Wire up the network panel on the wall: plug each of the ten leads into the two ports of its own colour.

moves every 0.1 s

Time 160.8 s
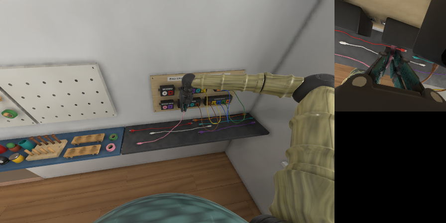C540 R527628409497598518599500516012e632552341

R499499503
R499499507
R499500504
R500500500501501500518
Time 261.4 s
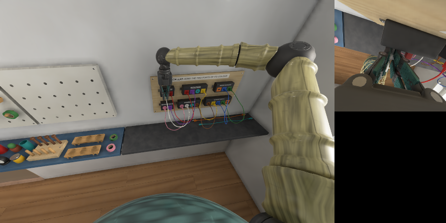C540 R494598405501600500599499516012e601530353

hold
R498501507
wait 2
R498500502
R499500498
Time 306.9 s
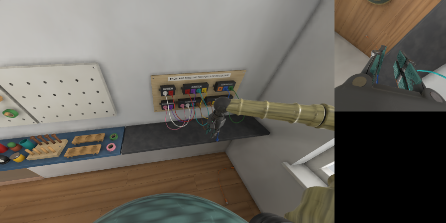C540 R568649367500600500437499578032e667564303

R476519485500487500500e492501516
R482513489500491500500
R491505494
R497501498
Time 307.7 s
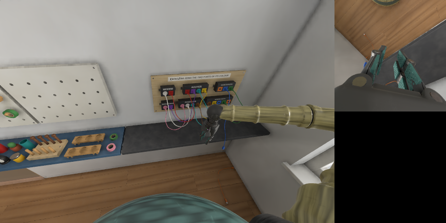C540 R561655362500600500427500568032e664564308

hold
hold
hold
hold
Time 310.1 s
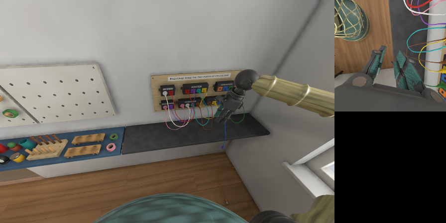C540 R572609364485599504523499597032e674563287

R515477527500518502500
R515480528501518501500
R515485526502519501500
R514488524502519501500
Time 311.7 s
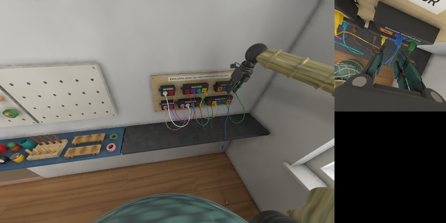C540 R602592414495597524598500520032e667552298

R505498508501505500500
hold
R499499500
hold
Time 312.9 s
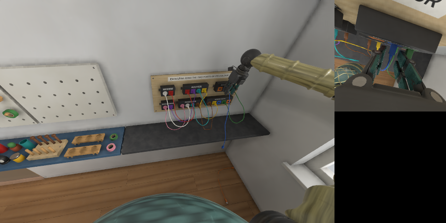C540 R603598420496597525599500516032e665552302

R499499499500500500468
hold
hold
hold
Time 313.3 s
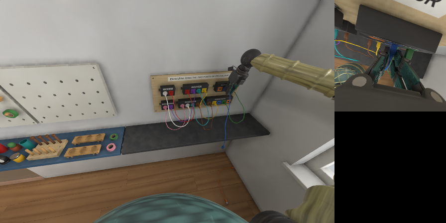C540 R603598420496597525599500516014e665552302

R499499500
hold
hold
hold
R499499496
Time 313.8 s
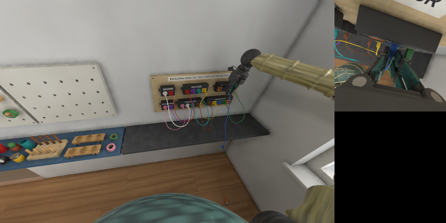C540 R603598420496597525599500516014e665552302

R500499492
R501499488e506508492
R501498485
R501495483
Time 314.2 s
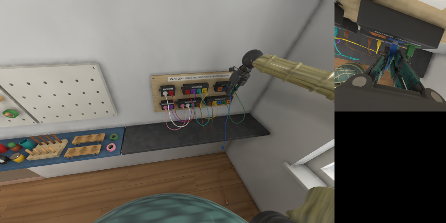C540 R603599417496597526599500515014e667555299

R502492485500500500500
R501494492
hold
hold
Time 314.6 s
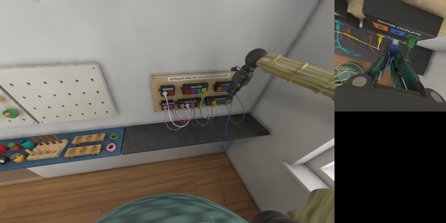C540 R604596413496597526599500516014e668555296

hold
R499499499
hold
hold
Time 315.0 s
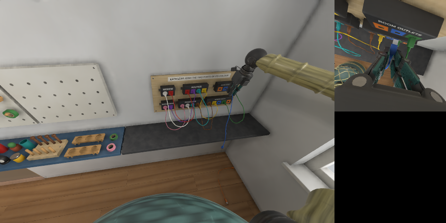C540 R604596413496597526599500516014e668555297

R502495490502500500500
R506489478505501500500
R511482465508501501500
R514477456510502502500
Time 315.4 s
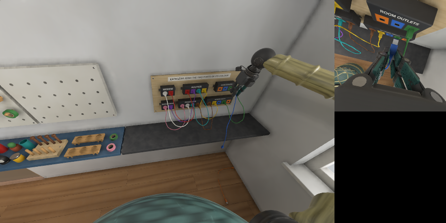C540 R607592405496595532599499515014e673560287

R518475454510502502500
R522473458510502502500
R529469470510501501500
R537466481510501501500
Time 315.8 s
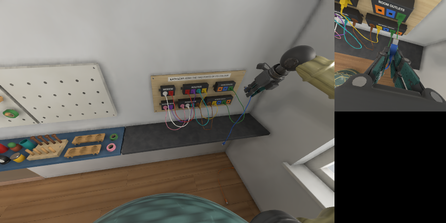C540 R616580388494588548599500512014e680575267

R542465492509502501500
R544466500509502501500
R545464504509502500500
R545467507509502500500
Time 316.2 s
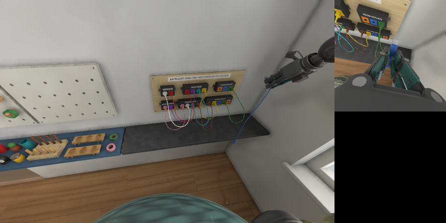C540 R636566387494581559600501510014e681583260

R544470511510502500500
R544473515510502500500
R539478517508502500500
R532485517505502500500
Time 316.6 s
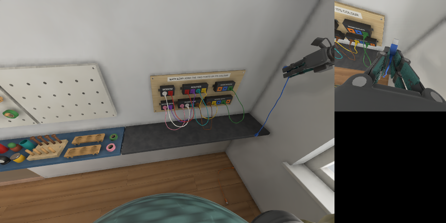C540 R654555393494572569600501508014e680583259

R526490518503501499500
R522492519
R520493519
R519495520
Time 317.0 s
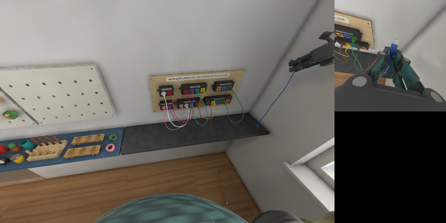C540 R664552401494571570600501507014e677579262

R517497521
R516498522
R515498523
R515499523
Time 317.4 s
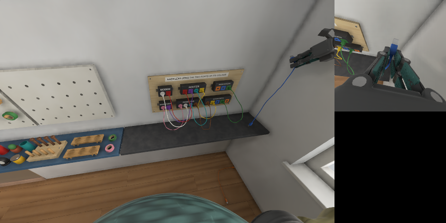C540 R671552410495571570600501507014e674572267

R513500521
R510500516
R504499509
hold
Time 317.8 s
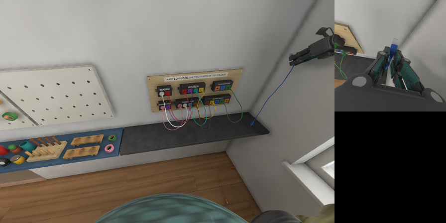C540 R676552417495571571600500507014e671568271

hold
hold
hold
hold
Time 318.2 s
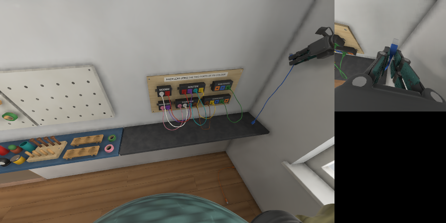C540 R675552417495570571600500507014e671568271

hold
hold
hold
hold
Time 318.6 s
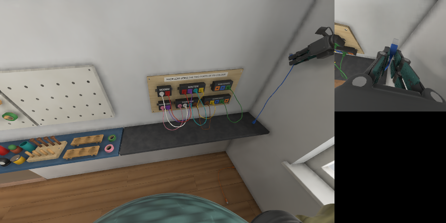C540 R675552417495570571600500507014e671568271

R498501500
hold
R498501500
hold
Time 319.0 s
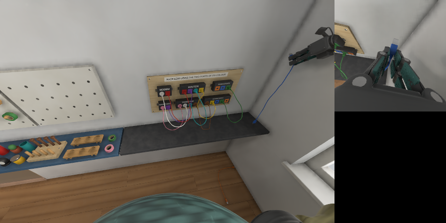C540 R675552417495570571600500507014e671568271

R498501499
hold
R498500500
hold
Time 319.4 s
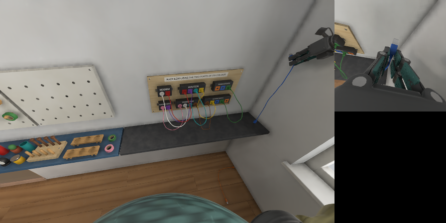C540 R675552417495570571600500507014e671568271

hold
hold
hold
hold
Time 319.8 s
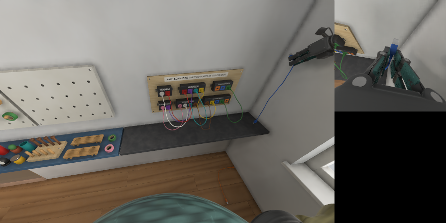C540 R675552417495570571600500507014e671568271

hold
hold
hold
hold
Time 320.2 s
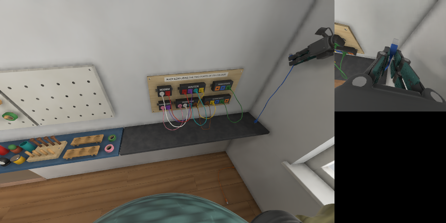C540 R675552417495570571600500507014e671568271

hold
hold
hold
hold
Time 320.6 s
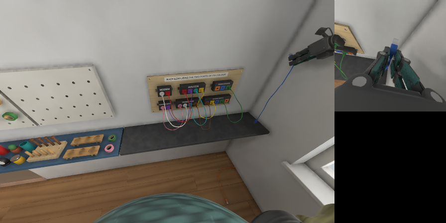C540 R675552417495570571600500507014e671568271

hold
hold
hold
hold
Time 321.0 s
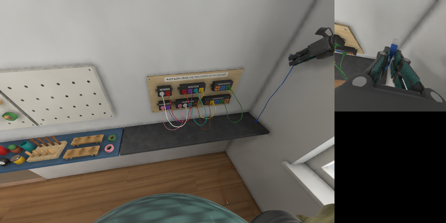C540 R675552417495570571600500507014e671568271

hold
hold
hold
hold
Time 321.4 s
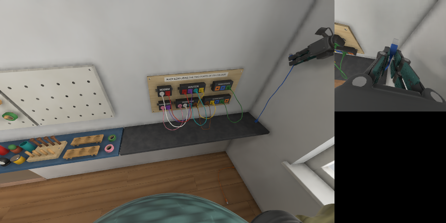C540 R675552417495570571600500507014e671568271

hold
hold
hold
hold
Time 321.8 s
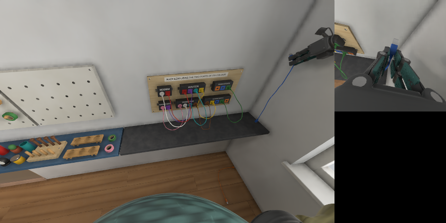C540 R675552417495570571600500507014e671568271

hold
R497509497
R495517494
R493523491499500500500
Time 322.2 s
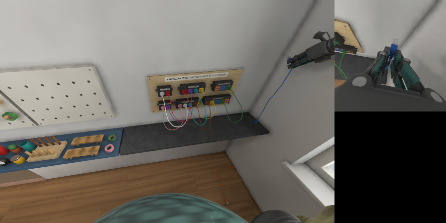C540 R675557416496571571600500507014e672570269

R490524489498499500500
R480528485495498500500
R471531481492497500500
R465531479491497499500
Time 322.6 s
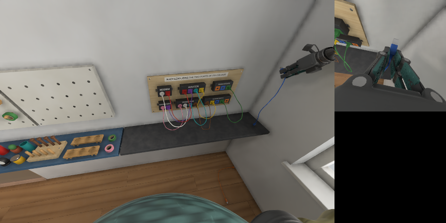C540 R666570408494576565600500509014e673577265

R465530479491497499500
R470524482492498500500
R479517487494498500500
R489509494
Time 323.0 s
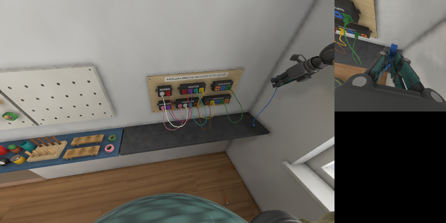C540 R655578402494582557599499512014e674581262

hold
hold
hold
hold
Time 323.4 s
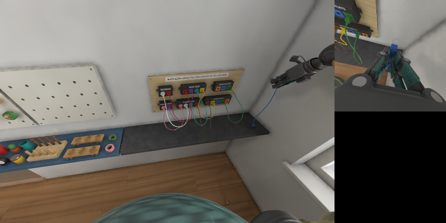C540 R656579402493582557599500512014e676581262

hold
R502501500
R503502500
hold
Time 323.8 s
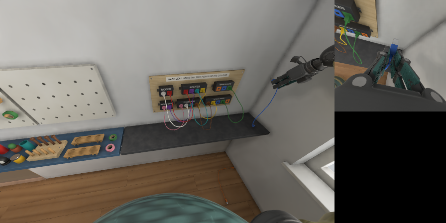C540 R658579402493582557599500512014e677581262

R501501500
hold
hold
R492507494499500500500
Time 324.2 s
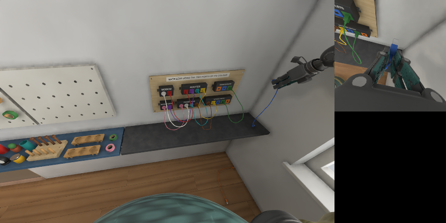C540 R659579402493582557599500512014e678581262

R484514488
R475522480498500500500
R468528475496499500500
R464531473496498500500e501516480
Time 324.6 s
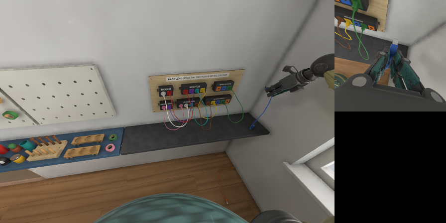C540 R650588394493584555599500512014e678587256

R463532474496498500500
R462532473496499499500
R461531475496499500500
R460531476496499500500
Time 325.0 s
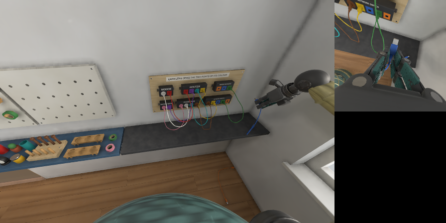C540 R632603382493587550599500514014e678592250

R459531478496499500500
R458531482496499500500
R458531488495499500500
R461530503495499500500
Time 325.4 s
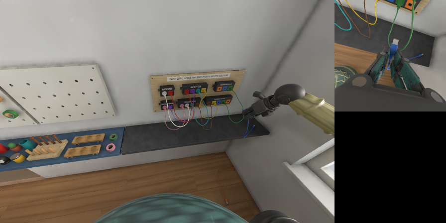C540 R616615376494590544599499515014e681591250

R465528520495499500500
R475522536495500500500
R484516546496500500500
R488511549497500500500
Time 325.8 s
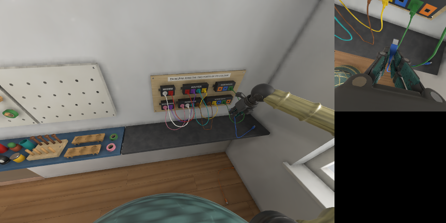C540 R607624389495592538599500515014e680577269

R488507548497500500500
R489504542
R492503534
R495502527
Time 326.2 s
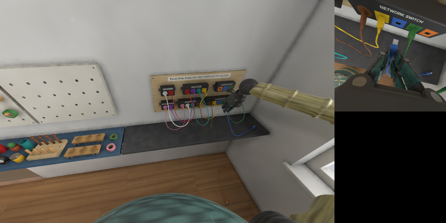C540 R603627408495593535599500515014e674566287

R497501522
R499501513
hold
hold
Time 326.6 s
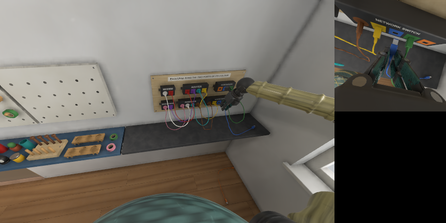C540 R602628413495593536599500515014e671563292

hold
hold
hold
hold
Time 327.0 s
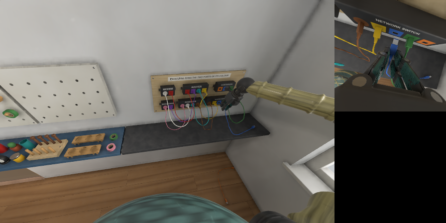C540 R602628413495593536599500515014e672563292

hold
hold
R499499500
R498498499
